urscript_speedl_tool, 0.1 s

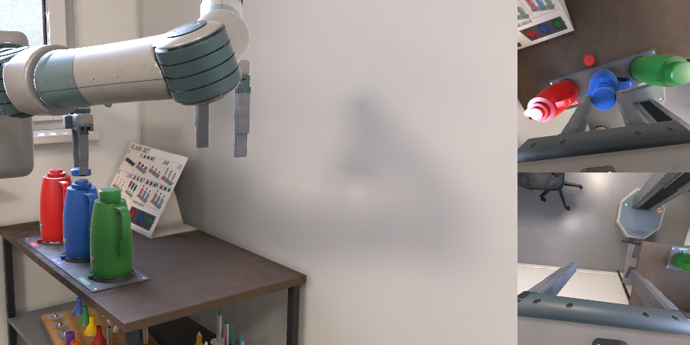R -71 180 1212, 0 100 0, -58 0 82, 128. L -519 349 1837, 0 100 0, 50 0 -87, 56. Base. Camera 626, 0 19 98, 100 -2 0

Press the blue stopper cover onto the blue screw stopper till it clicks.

speedl(in_tool([-0.001, -0.004, 0.001, 0.00, 0.00, 0.00]), a=5) # right
rq_move(0) # right
speedl(in_tool([-0.001, 0.005, 0.003, 0.00, 0.00, 0.00]), a=5) # left
rq_move(162) # left
set_base([0.000, 0.000, 0.00])
